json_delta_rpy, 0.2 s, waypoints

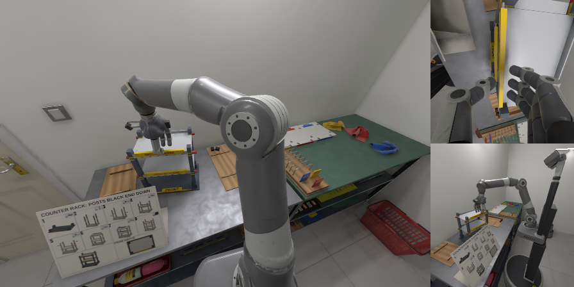R 582 263 361, 17 -2 -98, 98 -13 18, 23, tips 0 -24 176, 30 23 178, 0 22 178, -30 22 178. Base. Camera 23 138 805, 75 -17 -64, -22 -97 0

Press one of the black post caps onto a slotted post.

{"arm": {"position": {"x": 0.6, "y": -0.6, "z": 32.4}, "grip": 0.16, "thumb": {"thumb_x": 0.0, "thumb_y": -0.2, "thumb_z": -0.1}, "index": {"index_x": 0.0, "index_y": 0.1, "index_z": -0.1}, "middle": {"middle_x": 0.0, "middle_y": -0.7, "middle_z": 0.0}, "ring": {"ring_x": 0.0, "ring_y": 0.1, "ring_z": -0.1}}, "base": {"forward": 0.1, "left": 0.0, "turn_left": -0.1}}
